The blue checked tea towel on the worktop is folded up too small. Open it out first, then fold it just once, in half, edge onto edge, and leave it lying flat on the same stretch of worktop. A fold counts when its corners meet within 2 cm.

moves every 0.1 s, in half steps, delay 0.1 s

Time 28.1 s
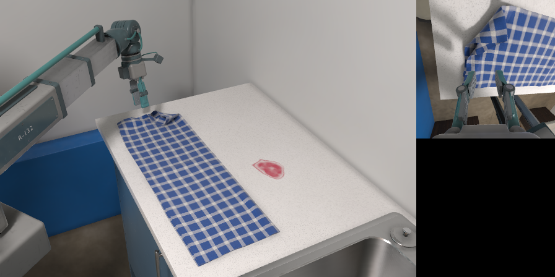C536 R445683554513598483564479426036e428630541

R520498434526464524500
R521500432516460517500
R521502428509456509500
R520506425503452504500
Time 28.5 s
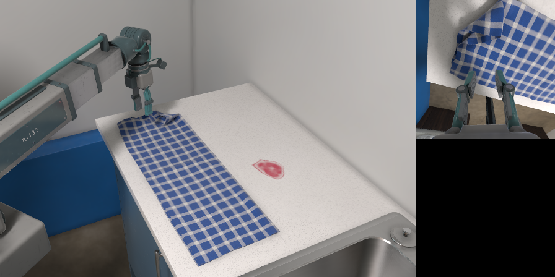C536 R448683544501600499579498439036e436628522

R518508424500450500500
R518510424500450500500
R518512424500450500500
R519514422500450500500
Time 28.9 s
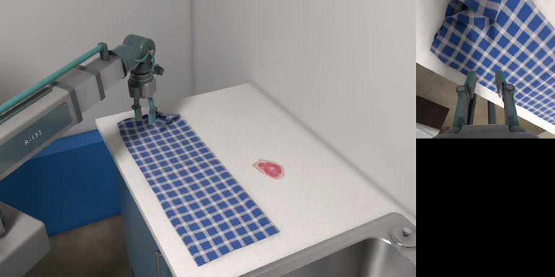C536 R452684531500600500593500463036e439629510

R519514422498450499500
R519514422498450499500
R519514422498450499500
R516514423500450500500
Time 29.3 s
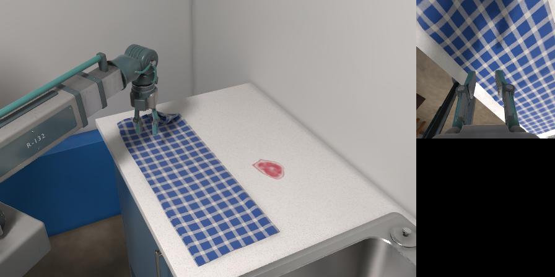C536 R455686519500600500600500490036e440631498

R516512423500450500500
R518512424500450500500
R518512424500450500500
R516512432500456500500
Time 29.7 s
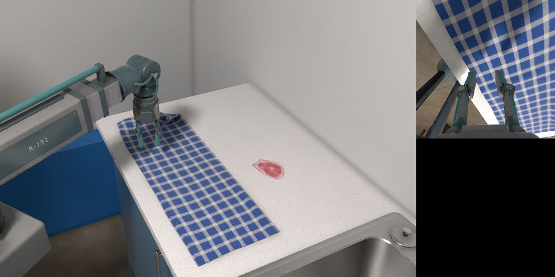C536 R457689506500600500598500518036e442633487

R514510440498462499500
R510508454498470499500
R508506466498478499500
R504504479500486500500
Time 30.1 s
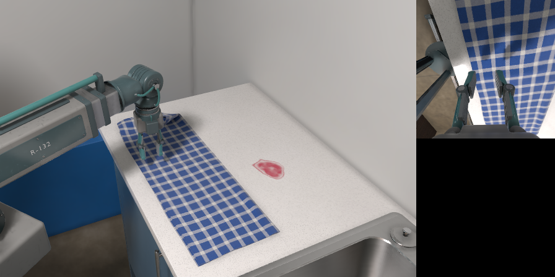C536 R460690496500600500592500540036e443635478

R503502490
hold
hold
hold
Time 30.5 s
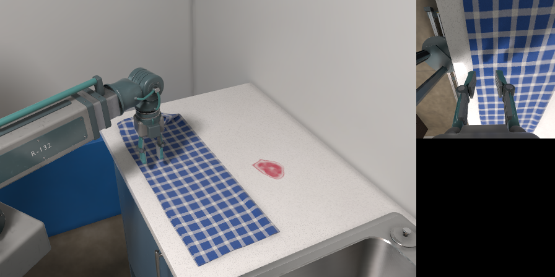C536 R461691494500600500589500546036e443635475

R498506486
R496516471
R495530462
R494540463
R496542473
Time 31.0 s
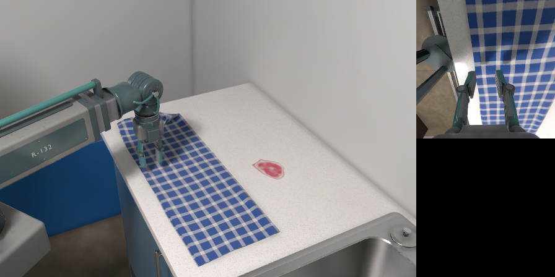C536 R460693490500600500589500546036e443637472

R498538486
R500532496
R500528500
R500518500
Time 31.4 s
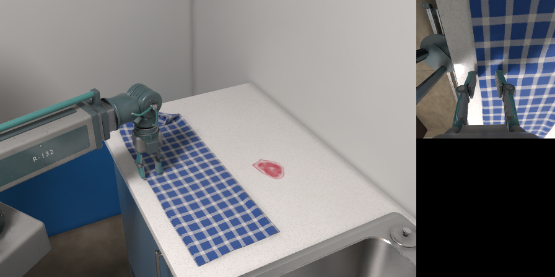C536 R460699487500600500589500546036e442642469

R500510500
hold
hold
hold
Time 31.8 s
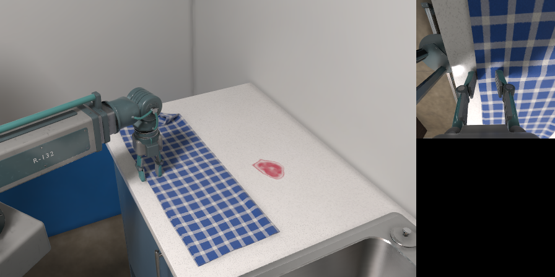C536 R460701487500600500589500546036e442644469

R509502504498500504481
R518502509497500505500
R518502509
hold
R504502502499500502497
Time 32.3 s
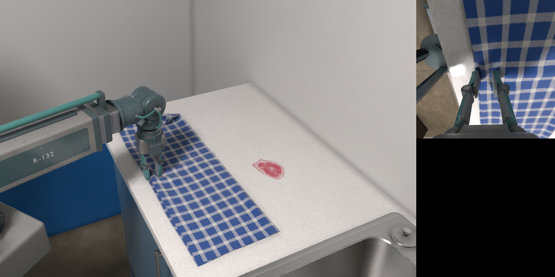C536 R462701488498600499589502546018e445644471

R502502501499500502491
R500502500499500502505
R500502500499500502507
hold
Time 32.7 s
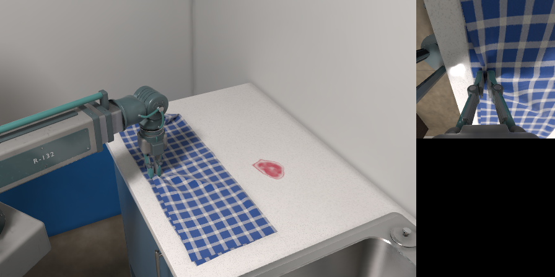C536 R462701488498600499589503546007e445644472

hold
hold
hold
hold
hold
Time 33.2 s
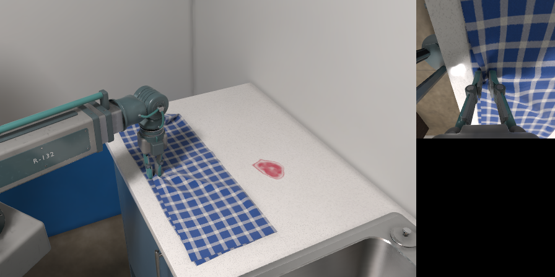C536 R462701488497600499589503546017e446644472

hold
hold
R504502502499500502492
R507502504497500505492
R509502504497500505494
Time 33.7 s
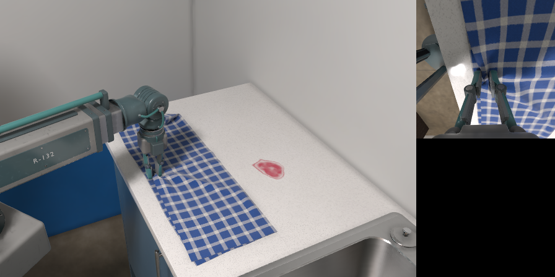C536 R462701488497600499589503546012e446644472

R509502504
R507502504
R507500504
R507490504503500495500
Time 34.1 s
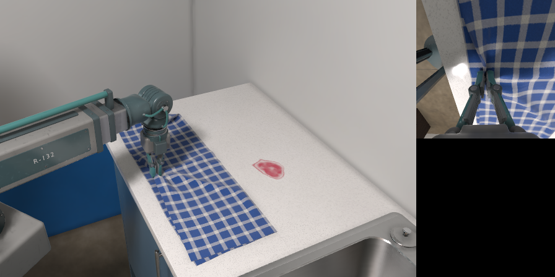C536 R463701489495600498589506546003e448644473

R507476504505500489500
R507458504505500489500
R509450504
R509460504
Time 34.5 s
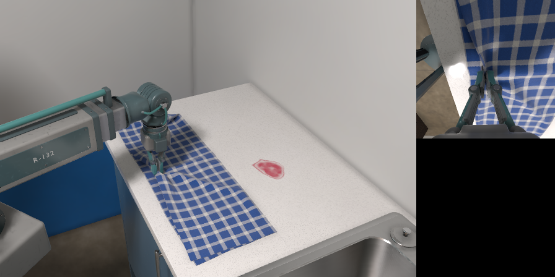C536 R464698489499600500589501546003e447641472

hold
R502492501
hold
hold
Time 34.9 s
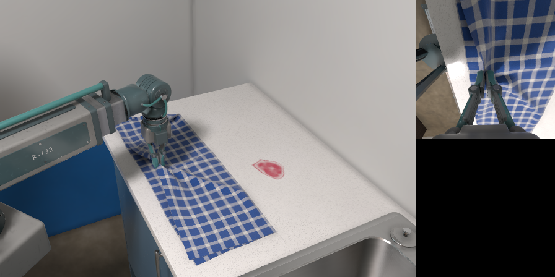C536 R466693490500600500589500546003e448637473

hold
R507482504
R516464508
R532438516
R545420522
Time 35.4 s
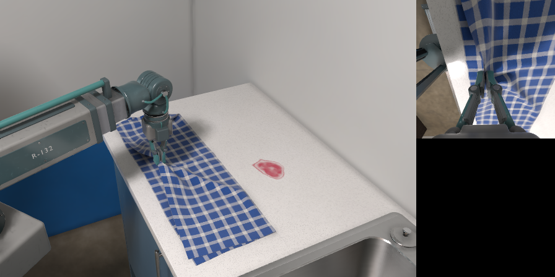C536 R467690491500600500589500546003e448635473

R559408530
R569404537
R580406542
R587412546
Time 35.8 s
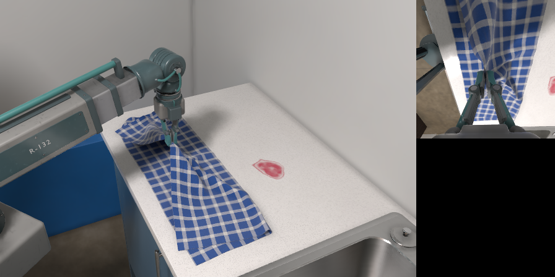C536 R476675495500600500589500546003e457624478

R597424548
R602436551
R608450557
R612462558
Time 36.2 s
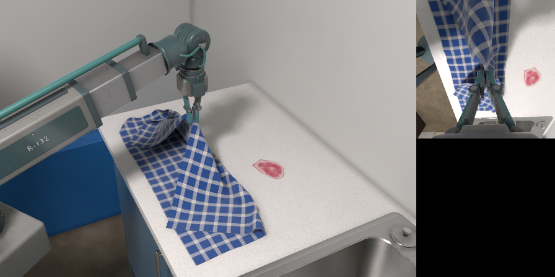C536 R492663503500600500589500546003e471613486

R615480560
R618494559
R618512559
R615526560
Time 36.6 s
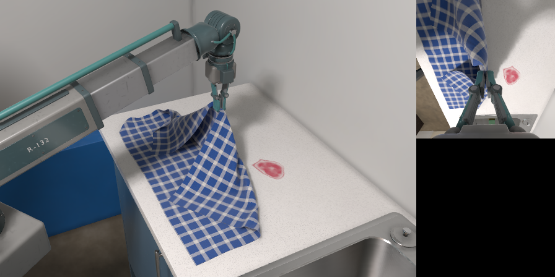C536 R510660513499600500589500546003e489608496

R610542557
R605556555
R598572549
R591582546
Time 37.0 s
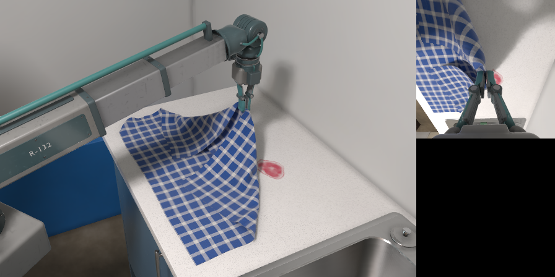C536 R528667522499600500589501546003e507613506

R580590540
R567592536
R554588527
R543584522
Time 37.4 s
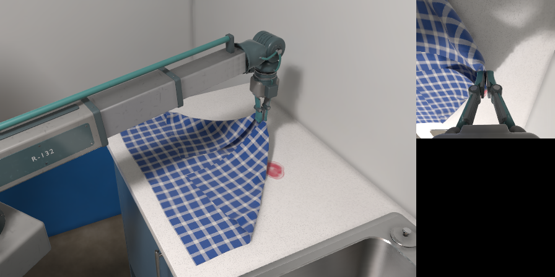C536 R541681529499600500589500546003e520624513

R534578517
R529576514
R523566512
R518556509
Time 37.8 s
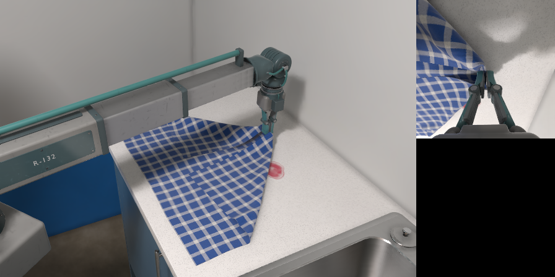C536 R547694532500600500589500546003e527636517

R511534505
R505518503
hold
hold
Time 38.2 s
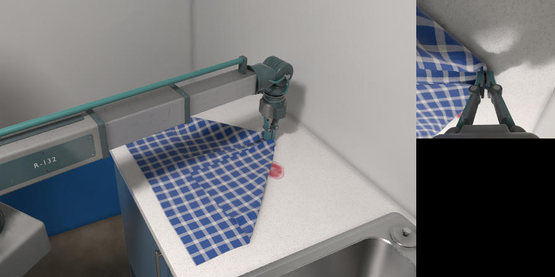C536 R549700533500600500589500546003e529642518

hold
R500500500500500500533
R500498500
R500496500
R500494500
R500488500
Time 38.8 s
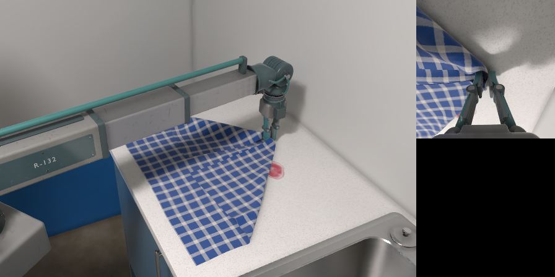C536 R549700533500600500589500546016e529642518

R500478500
R498456499
R490436497
R464424491
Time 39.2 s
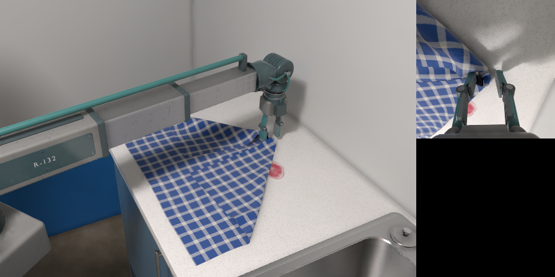C536 R549696533500600500589500546037e529640518

R432426484
R402442477
R381460474
R371480471
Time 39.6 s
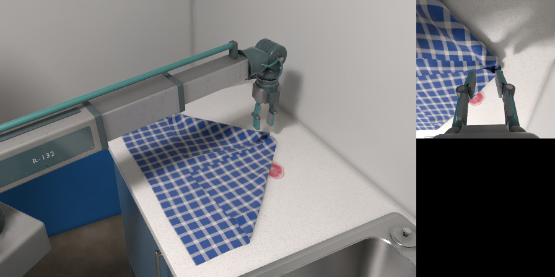C536 R540685531500600500589500546037e521629515

R369492470
R368498469
R368500469
R369502470
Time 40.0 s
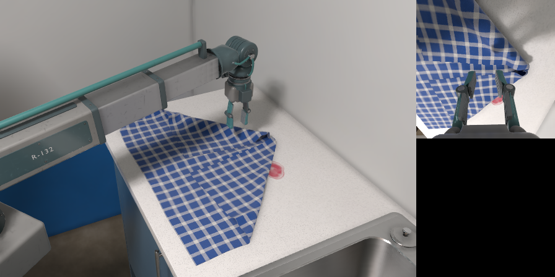C536 R519682526500600500589500546037e500627510

R374504470
R386508474
R400512477
R422512481
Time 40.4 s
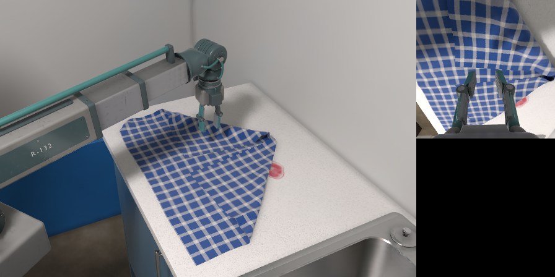C536 R499683521500600500589500546037e480628504

R444510487
R466506492
R484504496
hold
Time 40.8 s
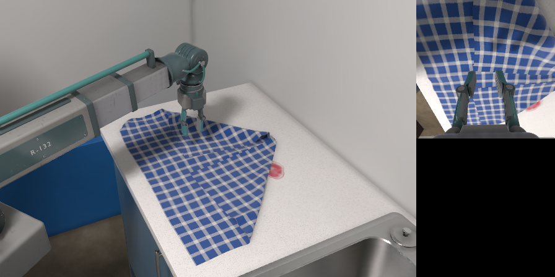C536 R488684519500600500589500546037e470629501

hold
hold
R497518496500506500500
R496536491500514500500
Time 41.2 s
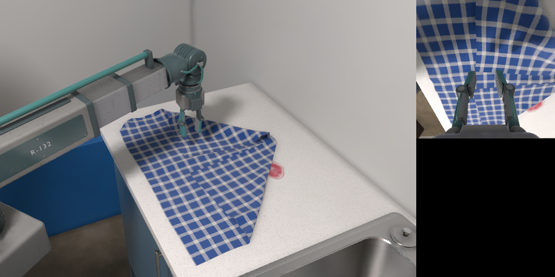C536 R487685518500600500589500546037e470630501

R493560487500520500500
R492570485500524500500
R491566487500522500500
R493556487500518500500
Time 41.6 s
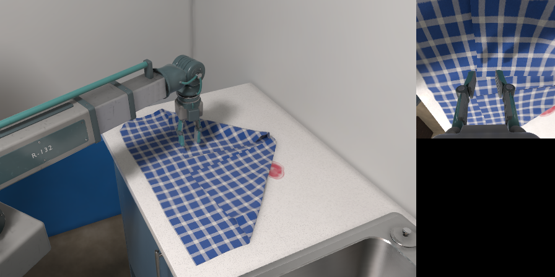C536 R486694517500600500593500536037e469636499

R495542493
R497534496500506500500
hold
R500510500
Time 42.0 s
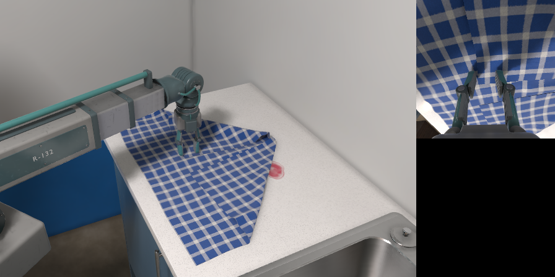C536 R485701515500600500595500530037e468643498

hold
hold
R510502503500500500481
R518502505499500502500
R520502505
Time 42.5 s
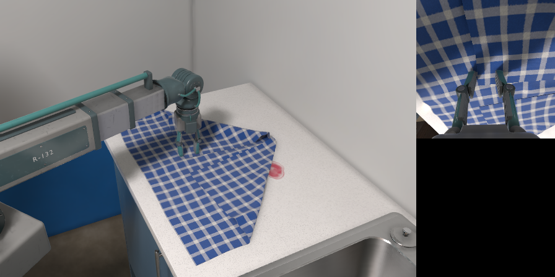C536 R486701515500600500596500530036e468644498

hold
hold
hold
hold
hold
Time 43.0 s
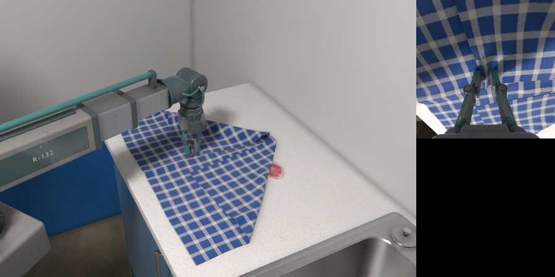C536 R488701516499600500596501530018e470644499

hold
R504502502498500504491
R507502504497500505491
R509502504496500507491
R510502503498500504492
R507502504
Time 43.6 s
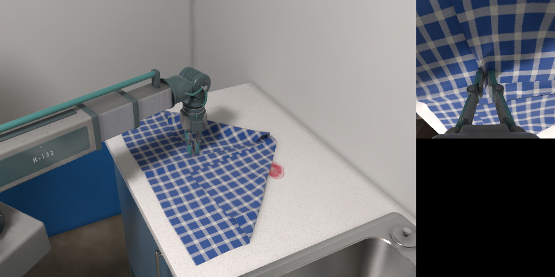C536 R489701516497600499596503529007e472644500

R508500502500500500495
R507490504502500496500
R508476502504500493500
R508458502
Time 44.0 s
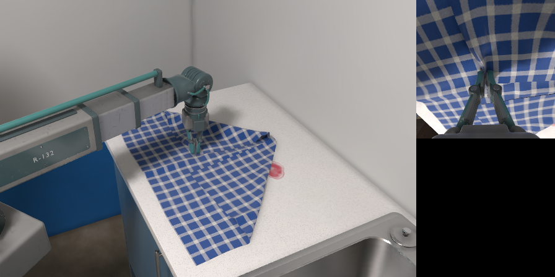C536 R490701517497600499596503529003e474644500

R510450503
R509460504
R505478503
hold
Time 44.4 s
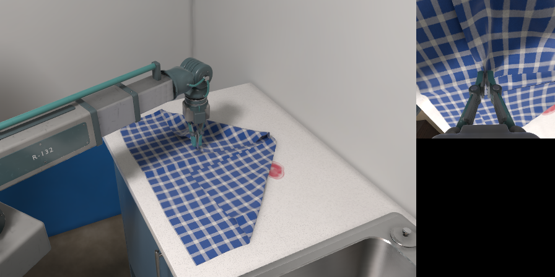C536 R491694517500600500596500529003e473638500

hold
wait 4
R500492509500492500500
R501482521500484500500
R504462538500476500500
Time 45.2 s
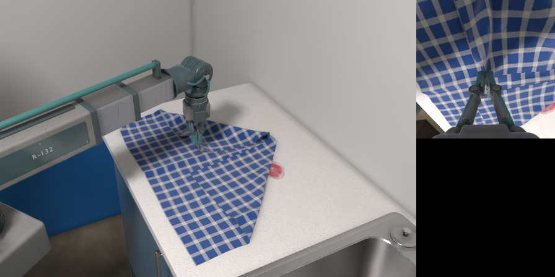C536 R492693517500600500595500530003e474637500

R510446552500472500500
R517428569500470500500
R526418582500468500500
R533420595500468500500
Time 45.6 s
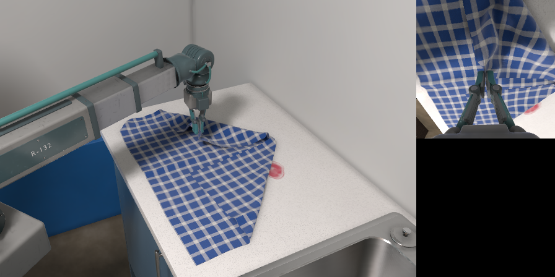C536 R493685525500600500590500543003e475630507

R537426604500470500500
R540440612500470500500
R542454617500470500500
R542470622500470500500
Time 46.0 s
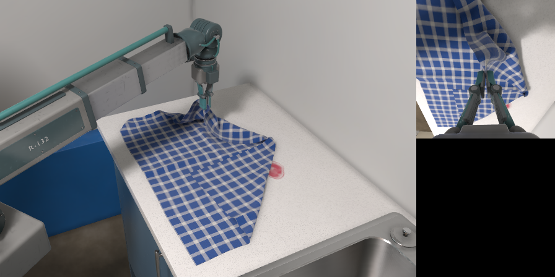C536 R498673541500600500581500558003e482619523

R543484624500470500500
R545500625501470498500
R544516623503470499500
R543534620503470499500
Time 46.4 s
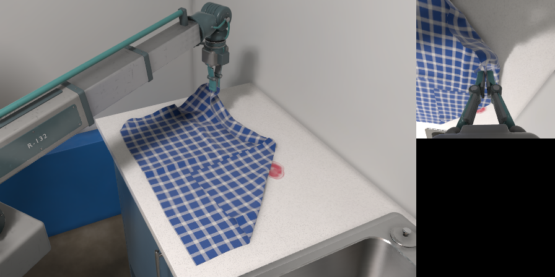C536 R505669561500600499570501571003e490616542

R543550615502470501500
R539566609500470500500
R535576600500470500500
R528582583500472500500
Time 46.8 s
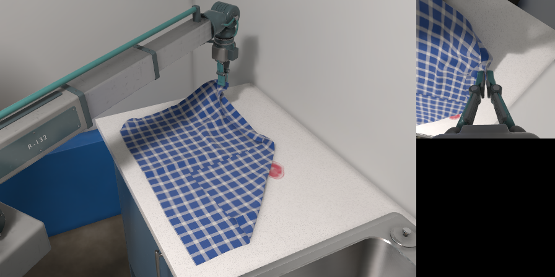C536 R512676580500600500557500582003e497622560

R523582565500474500500
R520580550503476499500
R513576540503478499500
R509566531501482498500
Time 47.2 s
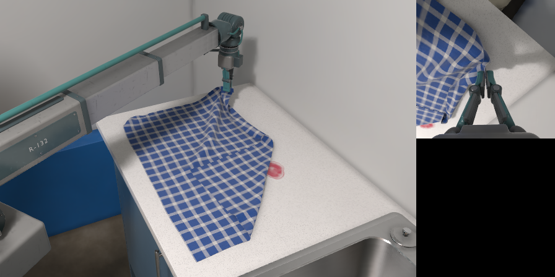C536 R516690592500600499544501590003e502633572

R506554523500486500500
R506534514
R504518506
R501506503500498500500
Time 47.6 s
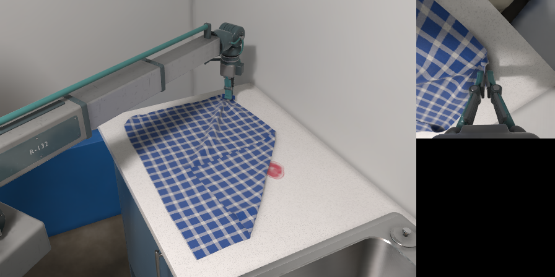C536 R518699596500600500536500593003e503642576

hold
hold
hold
hold
R509502509
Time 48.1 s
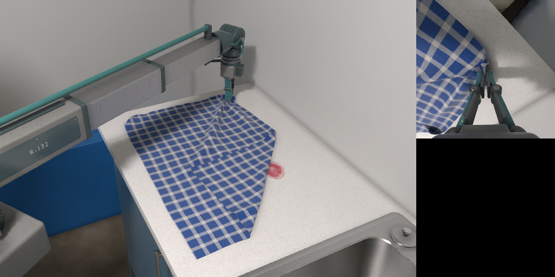C536 R518700597500600500536500593003e503643577

R518502518
R526502524
R526502524
R519502516
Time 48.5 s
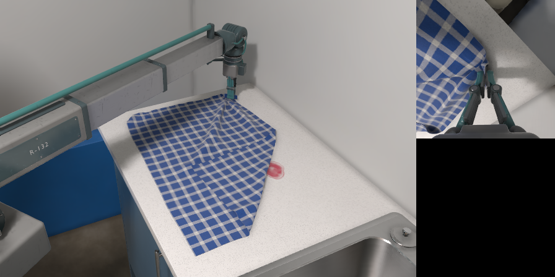C536 R521700599500600500536500593003e505643579

hold
hold
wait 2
R500500500500500500533
hold
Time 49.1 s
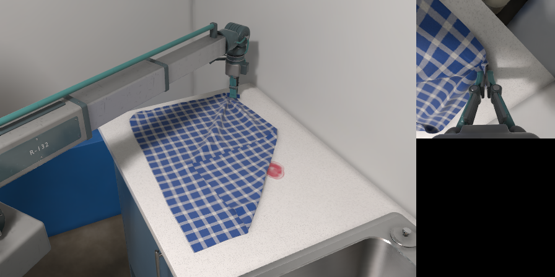C536 R522700601500600500536500593003e507643581

R500498500
R500494500
R500486500
R500476500
